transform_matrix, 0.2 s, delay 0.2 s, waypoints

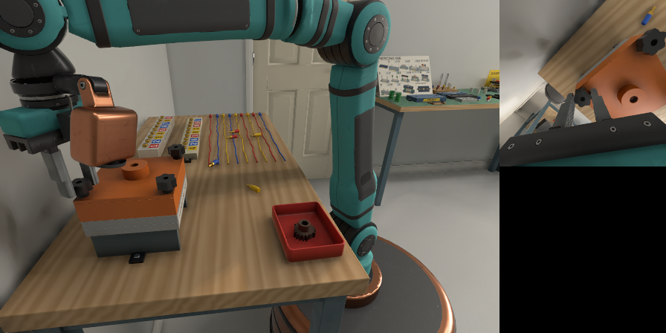R 584 420 145, 0 0 -100, -23 -97 0, 30. Camera 273 731 349, 14 -88 -45, -99 -15 -1
matrix: 0.972 -0.234 0.001 0.584 -0.234 -0.972 -0.002 0.420 0.002 0.001 -1.000 0.145; gripper: 0.030

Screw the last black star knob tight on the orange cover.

matrix: 0.220 -0.976 -0.002 0.584 -0.976 -0.220 -0.003 0.420 0.003 0.002 -1.000 0.145; gripper: 0.000
